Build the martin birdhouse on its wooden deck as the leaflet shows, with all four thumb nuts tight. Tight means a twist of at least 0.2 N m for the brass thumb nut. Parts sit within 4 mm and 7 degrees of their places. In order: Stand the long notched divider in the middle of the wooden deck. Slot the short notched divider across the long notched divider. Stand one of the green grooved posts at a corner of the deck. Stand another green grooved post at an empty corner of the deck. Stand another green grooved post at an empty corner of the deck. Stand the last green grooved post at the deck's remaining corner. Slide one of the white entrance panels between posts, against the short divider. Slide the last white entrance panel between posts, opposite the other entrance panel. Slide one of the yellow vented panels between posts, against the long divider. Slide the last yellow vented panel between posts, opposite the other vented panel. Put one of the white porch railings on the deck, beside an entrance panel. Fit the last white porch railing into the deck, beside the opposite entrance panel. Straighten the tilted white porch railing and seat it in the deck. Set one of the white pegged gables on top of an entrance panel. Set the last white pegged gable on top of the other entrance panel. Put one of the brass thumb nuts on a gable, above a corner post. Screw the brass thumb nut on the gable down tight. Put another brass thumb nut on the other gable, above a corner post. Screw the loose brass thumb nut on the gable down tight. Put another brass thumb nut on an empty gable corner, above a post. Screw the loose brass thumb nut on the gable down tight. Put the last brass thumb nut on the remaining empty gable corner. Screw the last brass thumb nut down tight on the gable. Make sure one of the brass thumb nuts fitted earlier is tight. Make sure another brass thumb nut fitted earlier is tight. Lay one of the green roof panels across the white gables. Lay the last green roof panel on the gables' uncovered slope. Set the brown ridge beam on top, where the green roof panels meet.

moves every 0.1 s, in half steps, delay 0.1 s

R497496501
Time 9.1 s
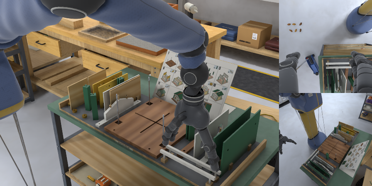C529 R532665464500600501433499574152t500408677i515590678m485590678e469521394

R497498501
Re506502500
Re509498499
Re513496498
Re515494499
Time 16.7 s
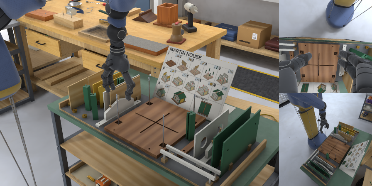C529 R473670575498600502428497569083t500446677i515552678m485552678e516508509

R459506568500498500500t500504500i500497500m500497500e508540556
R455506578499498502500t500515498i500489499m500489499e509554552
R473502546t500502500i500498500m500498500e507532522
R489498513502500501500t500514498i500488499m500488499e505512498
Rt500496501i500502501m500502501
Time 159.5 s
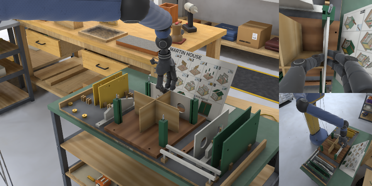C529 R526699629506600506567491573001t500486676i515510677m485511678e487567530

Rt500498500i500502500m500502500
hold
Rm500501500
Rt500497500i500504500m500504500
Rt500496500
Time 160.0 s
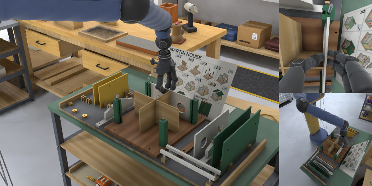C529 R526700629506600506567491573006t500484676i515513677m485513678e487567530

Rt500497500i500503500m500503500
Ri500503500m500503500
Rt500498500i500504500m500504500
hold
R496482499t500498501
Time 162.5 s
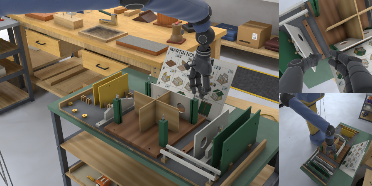C529 R561680584498600507461493592017t500479677i515519678m485519678e489550505

R538526452500464500500
R533534448498464499500
R535528451499464497500e498542523
R531528454499468497500e499548525
R525530460499474497500e500546530
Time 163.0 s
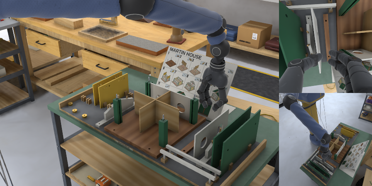C529 R572689570496600505433493574017t500479677i515519678m485519678e489559508

R518524474499482497500e497542531
R505520487500490500500e496540528
R499512497e496532524
R496504499e496522522
hold
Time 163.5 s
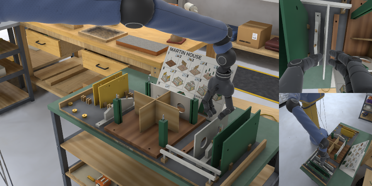C529 R575695567495600505426493567017t500479677i515519678m485519678e489564510

R496496499
hold
hold
R496504501
R496512501
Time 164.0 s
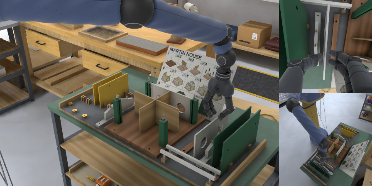C529 R575696567495600505427493567017t500479677i515519678m485519678e489565511

R496524501
R496530499
R494526498
R496514501
R496506499
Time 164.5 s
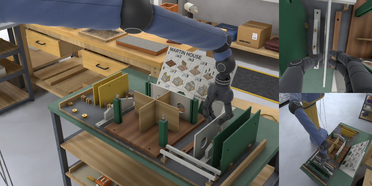C529 R575703567495600505427493567017t500479677i515519678m485519678e489570514

hold
hold
Rt500505500i500495500m500497500
Ri500494500m500496500
Rt500505500
Rt500505500i500494500m500496501
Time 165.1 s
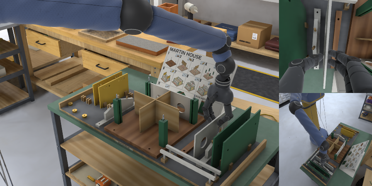C529 R575704567495600505427493568010t500483677i515515678m485517678e489570514

Rt500505500i500494500m500496501
Rt500505500i500494500m500495500
Rt500500499i500499499m500494499
R494496500m500494500
Rt500508497i500492497m500495498
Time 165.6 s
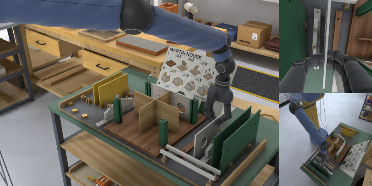C529 R575703567495600505427493568003t500486677i515512679m485512678e489570514

Rt500521491i500484494m500488494
Rt500532483i500476489m500480489
Rt500533481i500474487m500477487
Rt500531482m500476488
hold
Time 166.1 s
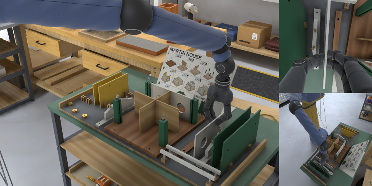C529 R575704567495600505427493568000t500489676i515510678m485511678e489570514

hold
R496484499
R496468499
R494442500500498500500
R486420504500496500500
R473408505498488499500
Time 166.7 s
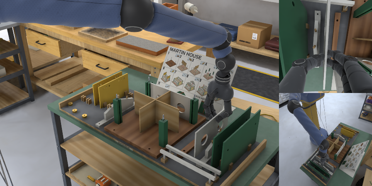C529 R575695567496600505426493567000t500489676i515510678m485511678e489562508

R457406508497480501500
R447406511499476502500e501438475
R445408512499474502500
R442410513499472502500
R440414513499470502500i500473486m500477488
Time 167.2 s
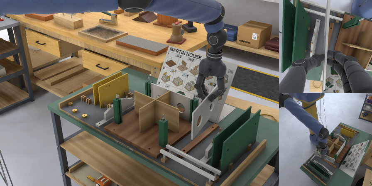C529 R563670570496600503414495550000t500489676i515510678m485511678e489544495

R435420515499468504500
R431428516497466503500
R428442517497464501500e494464494
R426458518499464502500e495472496
R426474518499464504500e496482499
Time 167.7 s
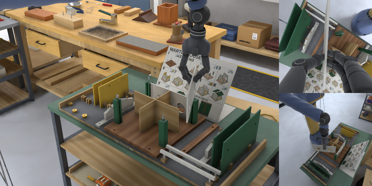C529 R545652573496600501402496521000t500489676i515510678m485511678e486532487

R428488517499464504500e499488504
R428496517499464502500
R428496517499464502500
R426498516499464502500
R426498518499464502500
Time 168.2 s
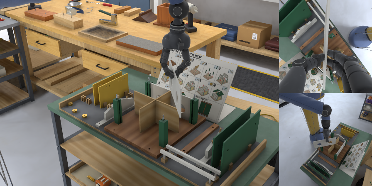C529 R526650578495600498401495486000t500489676i515510678m485511678e485529485

R426498516499464502500
R426500516500464500500e500492513
R426502516500464500500
R428502519499464502500
R428504517497464501500
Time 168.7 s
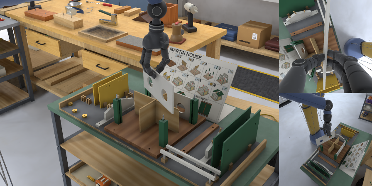C529 R506651582497600496412495453000t500489676i515510678m485511678e485527487

R428508517499466502500
R428514517500466500500
R433520514500468500500e504502525
R454530509499478502500e505508523
R480538503e505520515
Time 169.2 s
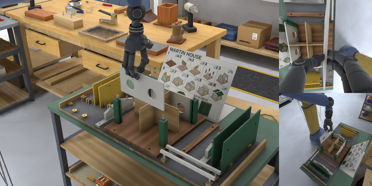C529 R488656587498600494431494428000t500489676i515510678m485511678e486527493

R494532500
R498518499
R498506499
R496500501
R496498501501498498500
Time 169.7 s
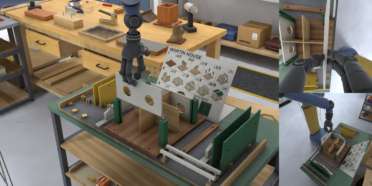C529 R487664587497600494432494427000t500489676i515510678m485511678e487530494

hold
Rt500530483i500472485
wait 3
R496496501
hold
hold
R498504499498502499500
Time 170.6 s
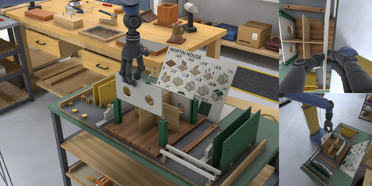C529 R487664587498600494433494426000t500489676i515510678m485511678e487530494

R498510499496504499500
R498510499
R496506501
R496502501499500497500
R496502501
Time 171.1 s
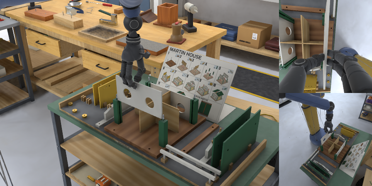C529 R487667587499600492431493428000t500489676i515510678m485511678e487531497

R495500502500498500500
R494500504
R496500505
R497500503
R496500501
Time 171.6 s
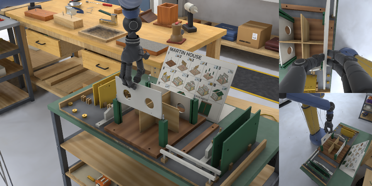C529 R487668587499600492432493427000t500488676i515510678m485511678e487532498

R492498497501502498500
R493498495500504500500
R494498498500504500500
R497498501500500500500
R499500502
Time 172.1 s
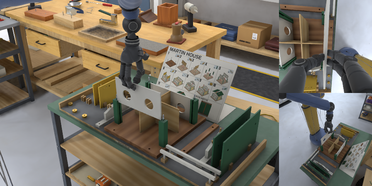C529 R486668587499600492430493429000t500488676i515510678m485511678e487532497

R501504498501498503500
R502504494503498503500
R502502494
R499498497502500501500
hold
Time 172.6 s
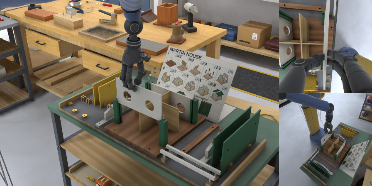C529 R488670586497600493432493427000t500488676i515510678m485511678e487533495

hold
R497506501
R499518502
R500534500e506540496
R498548499502502501500e506556494
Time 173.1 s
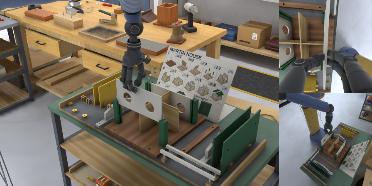C529 R488673587497600494432493427000t500488676i515510678m485511678e488537496

R497564497
R498570499500500500500i500471484
R496570499
R496562501e503548510
R496546499e503548499
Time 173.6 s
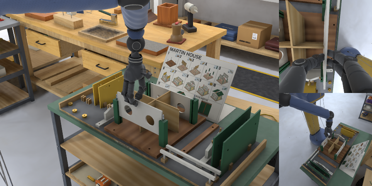C529 R488692586496600493431492428000t500488676i515510678m485511678e489550499

R496530499e501542496
R498516499e501528498
R496510499
R496504501
hold
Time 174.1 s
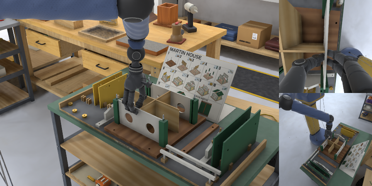C529 R488700586496600494431493428000t500488676i515510678m485511678e489556499

Rt500529484
hold
Rt500522489i500478489m500483492
Rt500508497i500492497m500494498
Rt500499500i500501500m500501500
Rt500498500i500502500m500502500
Rt500497500i500503500m500503500
Rt500497500i500503500m500503500
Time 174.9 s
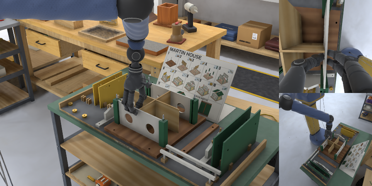C529 R488700586496600494431493428004t500486677i515512678m485513678e489556499

hold
Ri500502500
hold
hold
Rt500497500i500504500m500503500
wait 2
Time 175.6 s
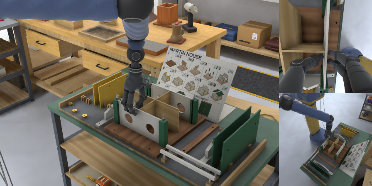C529 R488700586496600494431493428013t500481677i515517678m485517678e489556499

hold
Rt500498500i500501500m500502500
hold
R497490501
R497472501
R495452502500498500500
R491436514500492500500
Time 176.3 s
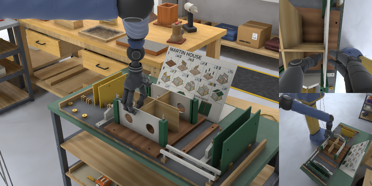C529 R488696587496600494431493428018t500479677i515519679m485520679e489554497

R486430529503482499500
R476442544504472499500e500468523
R470458555504466501500
R468466559504464501500
R470472559506464500500
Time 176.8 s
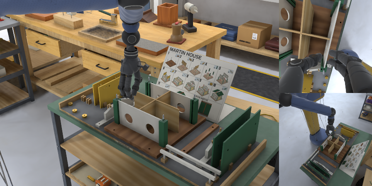C529 R482681597497600496450496413018t500479677i515519679m485520679e489546504

R469476557506464500500
R469478557506464502500
R468484559506464502500e498490546
R468492559506464500500e496492552
R468500559506464500500
